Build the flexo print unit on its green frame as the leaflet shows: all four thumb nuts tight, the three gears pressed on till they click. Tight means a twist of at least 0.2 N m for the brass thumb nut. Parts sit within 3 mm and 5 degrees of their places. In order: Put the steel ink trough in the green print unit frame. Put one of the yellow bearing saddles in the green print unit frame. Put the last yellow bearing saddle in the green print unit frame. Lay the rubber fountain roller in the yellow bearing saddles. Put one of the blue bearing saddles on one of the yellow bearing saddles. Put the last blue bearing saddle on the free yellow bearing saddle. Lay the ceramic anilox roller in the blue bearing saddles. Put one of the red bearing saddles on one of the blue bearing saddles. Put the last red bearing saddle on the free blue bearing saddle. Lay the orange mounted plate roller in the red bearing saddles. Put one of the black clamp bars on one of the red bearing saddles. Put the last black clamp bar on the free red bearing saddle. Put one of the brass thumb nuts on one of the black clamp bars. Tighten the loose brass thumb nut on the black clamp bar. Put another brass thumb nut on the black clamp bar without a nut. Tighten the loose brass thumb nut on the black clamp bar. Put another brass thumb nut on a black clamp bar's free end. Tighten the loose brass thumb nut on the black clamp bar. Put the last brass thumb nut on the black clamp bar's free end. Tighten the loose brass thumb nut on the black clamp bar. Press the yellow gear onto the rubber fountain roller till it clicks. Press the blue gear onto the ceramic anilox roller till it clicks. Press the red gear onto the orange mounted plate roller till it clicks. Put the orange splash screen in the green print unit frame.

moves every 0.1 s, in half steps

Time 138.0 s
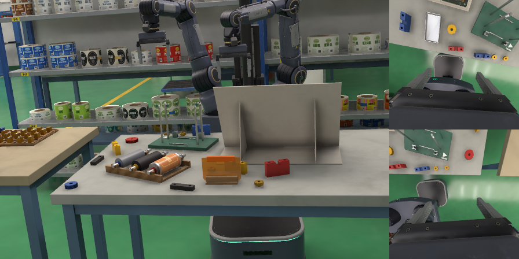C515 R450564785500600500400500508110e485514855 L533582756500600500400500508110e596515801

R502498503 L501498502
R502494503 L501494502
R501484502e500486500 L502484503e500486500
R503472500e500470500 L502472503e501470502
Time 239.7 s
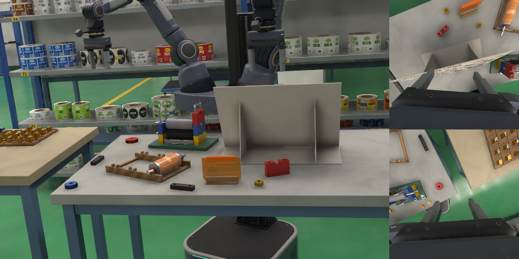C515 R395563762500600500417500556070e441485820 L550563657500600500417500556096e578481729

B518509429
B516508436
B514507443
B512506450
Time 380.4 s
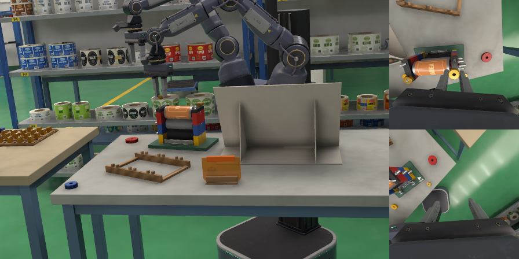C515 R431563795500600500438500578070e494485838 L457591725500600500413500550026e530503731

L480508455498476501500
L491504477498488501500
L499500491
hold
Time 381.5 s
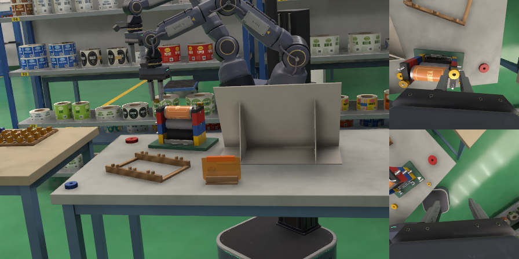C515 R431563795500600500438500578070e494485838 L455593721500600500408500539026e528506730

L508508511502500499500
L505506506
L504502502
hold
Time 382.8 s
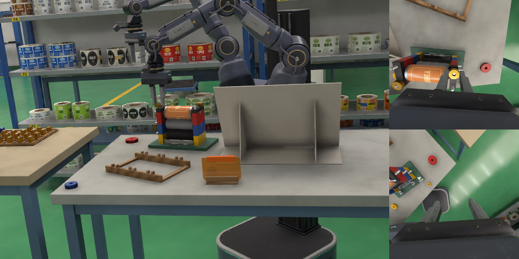C515 R431563795500600500438500578070e494485838 L456598723499600500408499539026e527507730

hold
L504500499500504500500
L504500499500536500500
L504500499500572500500
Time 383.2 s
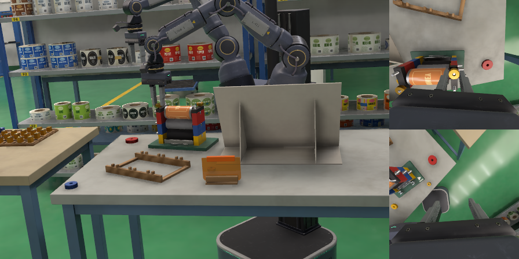C515 R431563795500600500438500578070e494485838 L456598723499600500417499555026e527507729

L504502499500590500500
L504502499502594499500
L504500499502594499500
L504500499500594500500
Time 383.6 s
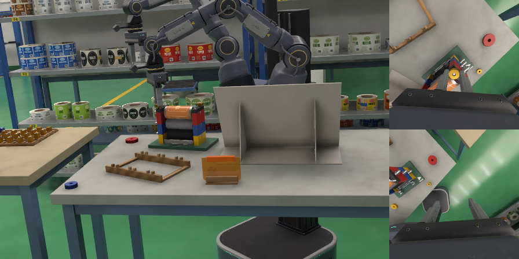C515 R431563795500600500438500578070e494485838 L456598723500600501472499596026e528508724

L503500498500592500500
L503500498500594500500
L503500498500594500500
L503502498500594500500
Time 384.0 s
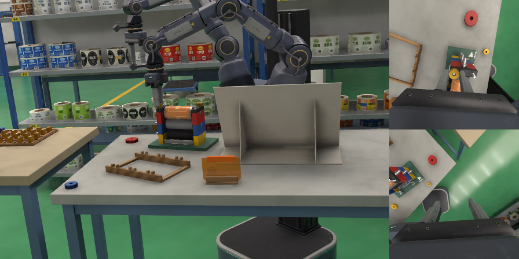C515 R431563795500600500438500578070e494485838 L456598723500600500539499592026e528509718

L503502498500594500500
L503500498500596500500
L503500498500594500500
L503500498500594500500
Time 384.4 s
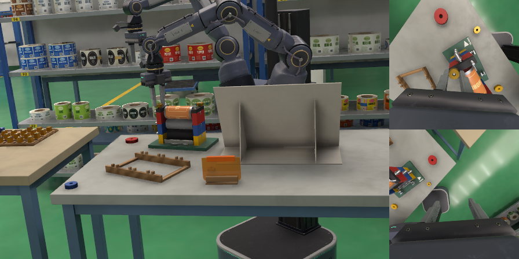C515 R431563795500600500438500578070e494485838 L456598723501600500590499545026e528511714

L503502498500594500500
L503500498500596500500
L503500498500592500500
L503500498500594500500
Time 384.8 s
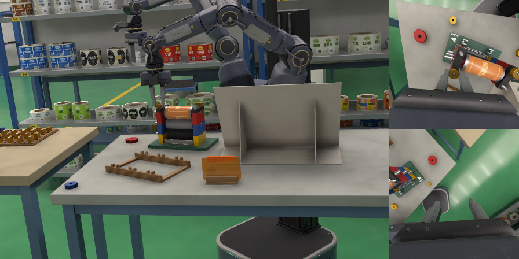C515 R431563795500600500438500578070e494485838 L456598723500600500597500476026e528513710

L503500498500594500500
L503500498500594500500
L503502498500594500500
L503500498500594500500
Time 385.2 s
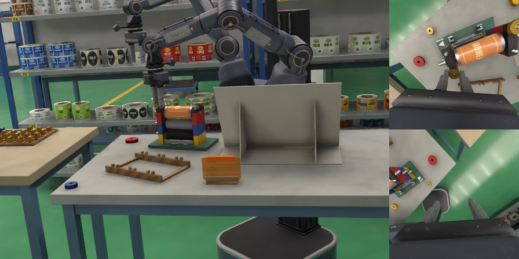C515 R431563795500600500438500578070e494485838 L456598723500600500558500419026e529516706

L503500498500592500500
L503500498500558500500
hold
hold
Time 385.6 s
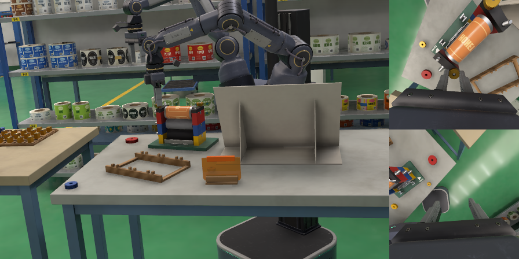C515 R431563795500600500438500578070e494485838 L456598723500600500527500404026e529518703

hold
L503498500500500500500
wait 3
L503498500500500500514
L504498499500500500507
hold
hold
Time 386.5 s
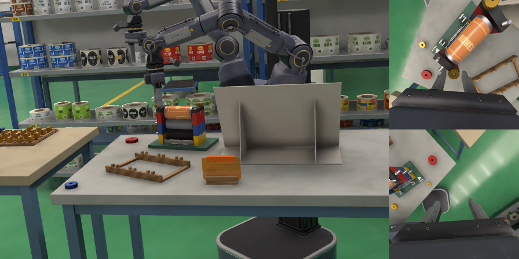C515 R431563795500600500438500578070e494485838 L456598723500600500527500404040e529518703

hold
hold
L502500499500486500500
L502500499498446501500
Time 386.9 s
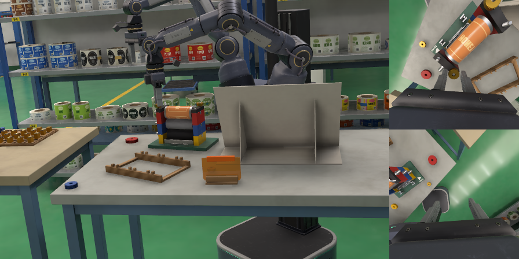C515 R431563795500600500438500578070e494485838 L456598723500600500530500405033e529518704

L502500499498410501500
L503498500500394500500
L503498500500394500500
L504498499500392500500
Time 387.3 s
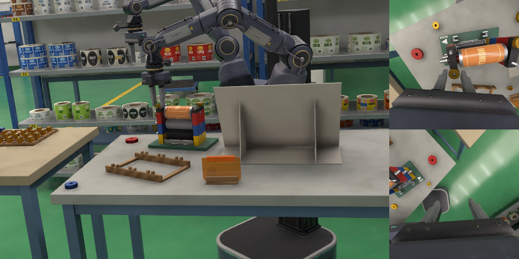C515 R431563795500600500438500578070e494485838 L455599723501600499586499449033e528515708

L504498499500394500500
L503498500498392501500
L503498500498394501500
L503498500500392500500
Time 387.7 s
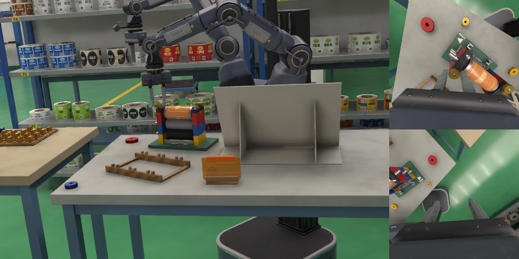C515 R431563795500600500438500578070e494485838 L456599723501600500596500526033e528512713

L503498500500394500500
L502498499500390500500
L503498500500392500500
L504498499500392500500
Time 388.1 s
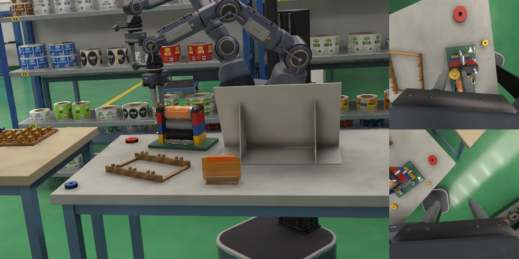C515 R431563795500600500438500578070e494485838 L455599723501600500547499588033e528510718

L504498499500394500500
L503498500498394501500
L503498500498394501500
L503498500500392500500
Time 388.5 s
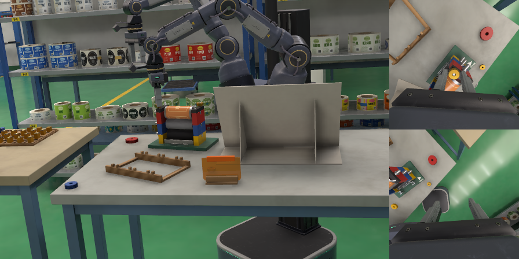C515 R431563795500600500438500578070e494485838 L456598723500600500471500596033e528508724

L502498499500392500500
L502498499500392500500
L503498500500394500500
L504500499500392500500
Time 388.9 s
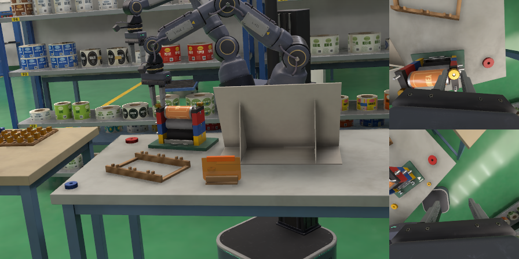C515 R431563795500600500438500578070e494485838 L455598723500600501411500546033e527507730

L504500499498392501500
L503498500498392501500
L503498500500394500500
L502498499500394500500
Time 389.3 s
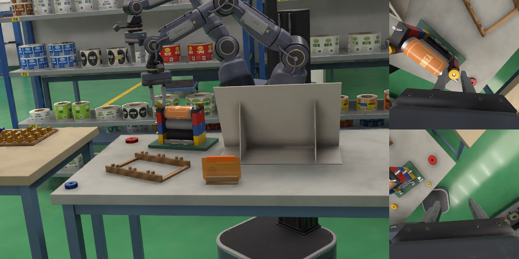C515 R431563795500600500438500578070e494485838 L456598723500600500405500468033e526507736

L502498499498392501500
L503498500498392501500
L504500499500406500500
L504498499501446502500
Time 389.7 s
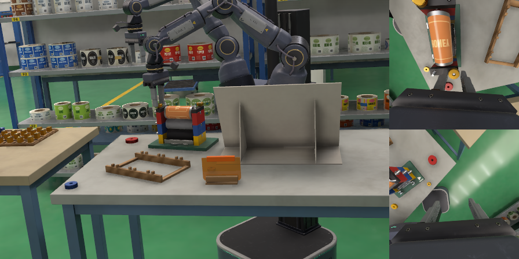C515 R431563795500600500438500578070e494485838 L455598723500600500454500411033e525509743

hold
L503498500
L503500500500500500468
hold
hold
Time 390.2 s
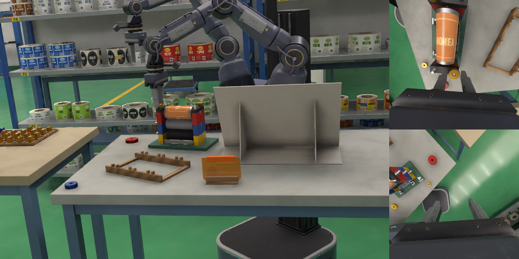C515 R431563795500600500438500578070e494485838 L455599723499600500462500408033e525508743

hold
hold
hold
L502498499500514500500
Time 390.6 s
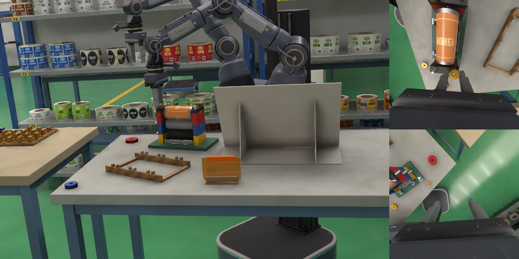C515 R431563795500600500438500578070e494485838 L456599723499600500462500408026e525508743

L502498499500556500500
L502498499500594500500
L502498499500608500500
L502498499500610500500
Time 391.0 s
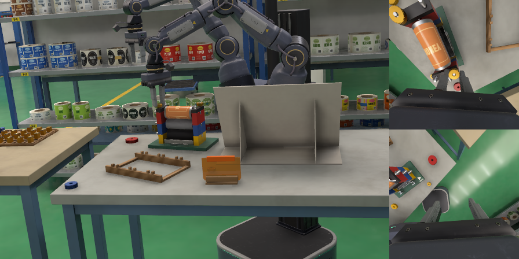C515 R431563795500600500438500578070e494485838 L456599723500600500417500444026e526508738

L502498499501612502500
L502498499501610502500
L502498499500610500500
L502498499500610500500
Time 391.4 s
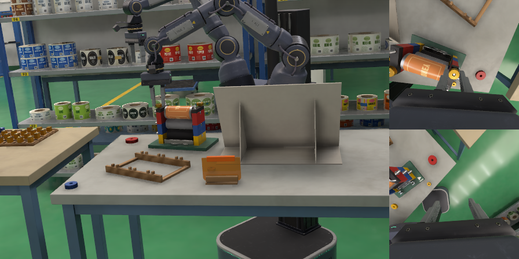C515 R431563795500600500438500578070e494485838 L456599723500600500403500523026e527507732

L502498499501612502500
L502498499501612502500
L503498498500610500500
L503498498500612500500
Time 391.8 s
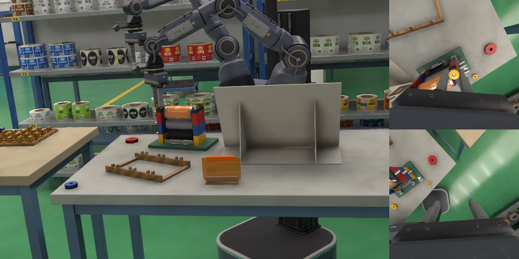C515 R431563795500600500438500578070e494485838 L456599723500600500452500588026e527508725

L503498498500608500500
L503498498500612500500
L503498498500612500500
L503498498500610500500
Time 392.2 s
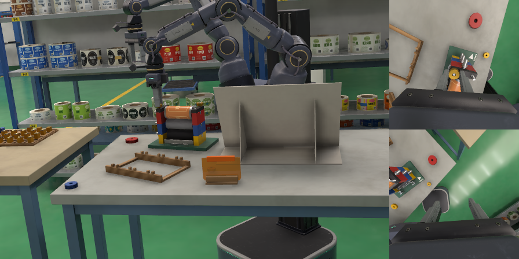C515 R431563795500600500438500578070e494485838 L456599723500600500531500595026e528509719

L503498498500612500500
L503498498502610499500
L503498498502610499500
L503498498500612500500
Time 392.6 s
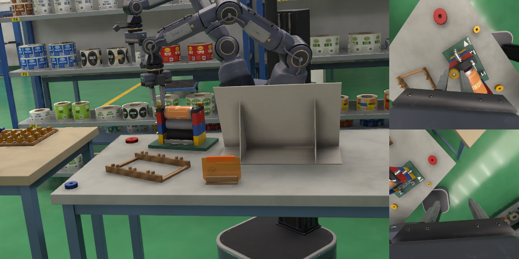C515 R431563795500600500438500578070e494485838 L456599723501600500591499541026e528512713

L503498498500612500500
L503498498500610500500
L503498498500610500500
L503498498500610500500
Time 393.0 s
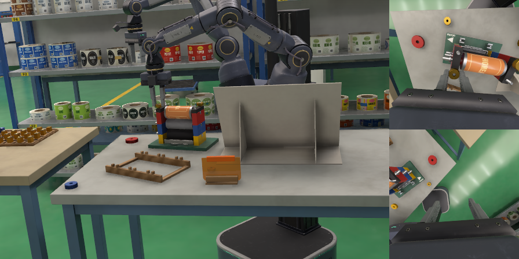C515 R431563795500600500438500578070e494485838 L456599723501600500592499461026e528515708

L503498498500612500500
L503498498500610500500
L503498498500610500500
L503498498501596502500
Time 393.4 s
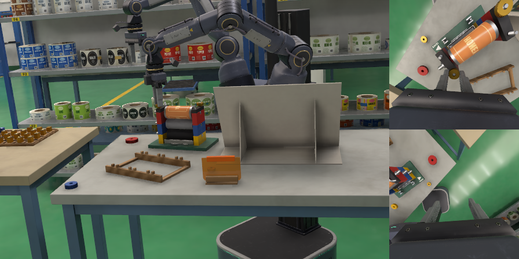C515 R431563795500600500438500578070e494485838 L456599723500600499532499405026e528518704

L503498498501554502500
L503498498500518500500
hold
hold
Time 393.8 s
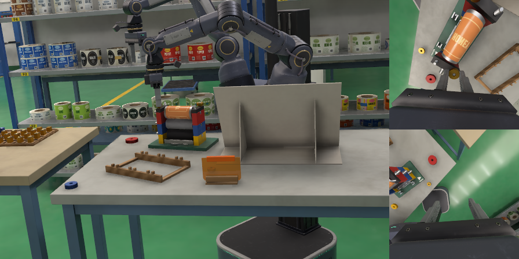C515 R431563795500600500438500578070e494485838 L456599723500600500508500400026e529519702

L503498498498498501514
L503498498498498501506
hold
hold
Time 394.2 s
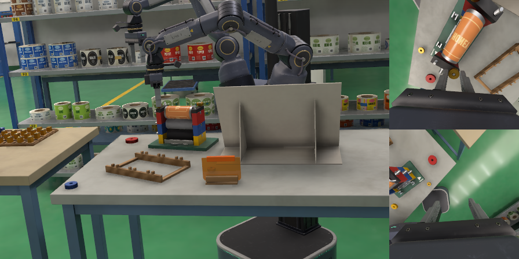C515 R431563795500600500438500578070e494485838 L455599722499600499509499400032e529518702

hold
hold
L504500502500486500500
L503498500500446500500
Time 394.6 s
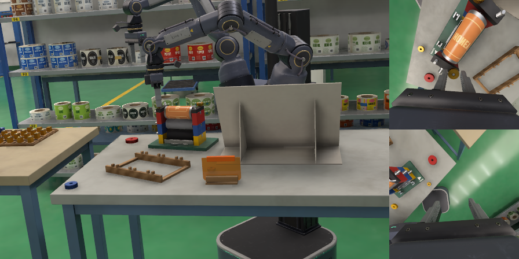C515 R431563795500600500438500578070e494485838 L456599723500600499518499402032e529518703

L503498500500408500500
L503498500500392500500
L503496500500392500500
L503496500500390500500
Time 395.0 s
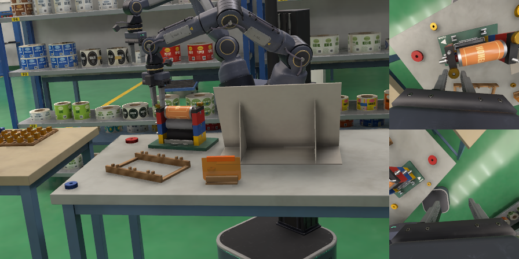C515 R431563795500600500438500578070e494485838 L455599723501600499582499443032e528515707

L503498500500390500500
L504498499500388500500
L504498499498388501500
L503498500498388501500
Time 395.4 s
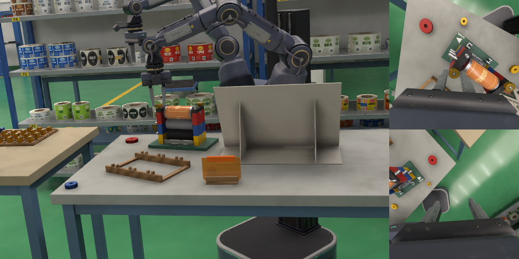C515 R431563795500600500438500578070e494485838 L456599723501600500597500524032e528512712

L503498500500388500500
L503498500500390500500
L503498500500388500500
L503498500500390500500
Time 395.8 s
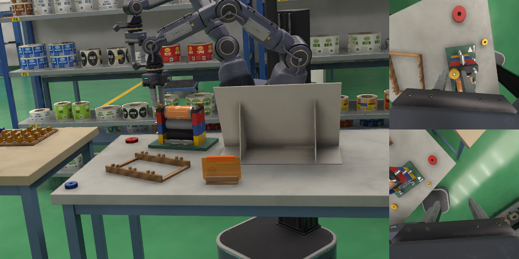C515 R431563795500600500438500578070e494485838 L456599723501600500548499588032e528510717

L503498500500388500500
L504498499500392500500
L504498499500390500500
L503498500498388501500
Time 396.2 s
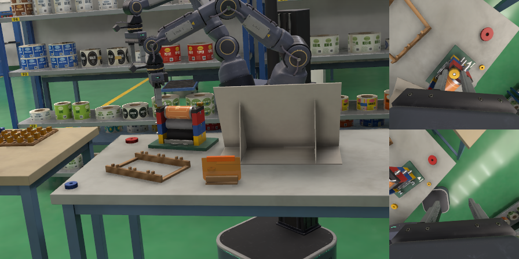C515 R431563795500600500438500578070e494485838 L456598723500600501469499595032e528508723

L503500500498390501500
L503498500500388500500
L502498499500390500500
L502498499500388500500
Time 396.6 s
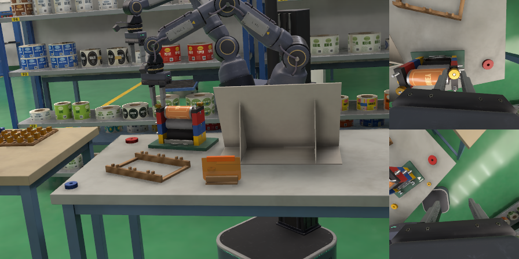C515 R431563795500600500438500578070e494485838 L455598723500600500408500540032e527507729

L503498500500390500500
L503498500500392500500
L503500500498390501500
L502500499498388501500
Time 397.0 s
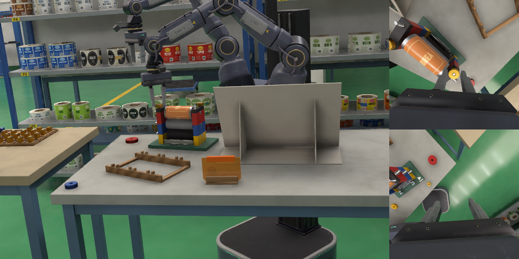C515 R431563795500600500438500578070e494485838 L455599723500600500408500461032e526507736

L503498498500388500500
L504498499500388500500
L503498500498402501500
L503498500498444501500
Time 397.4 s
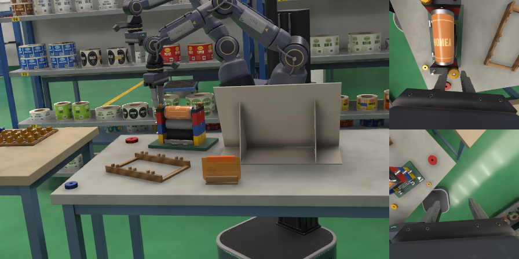C515 R431563795500600500438500578070e494485838 L455598723500600499459499409032e525508743

L504498499500482500500
hold
L502500499500502500468
hold
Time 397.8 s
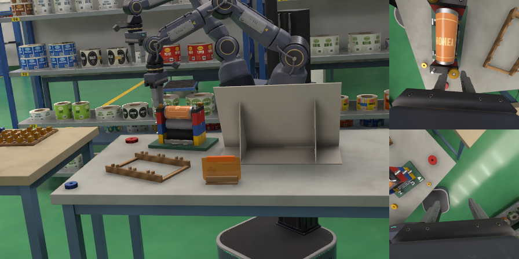C515 R431563795500600500438500578070e494485838 L455599723500600499461499408032e525509743

L503498500
hold
hold
hold
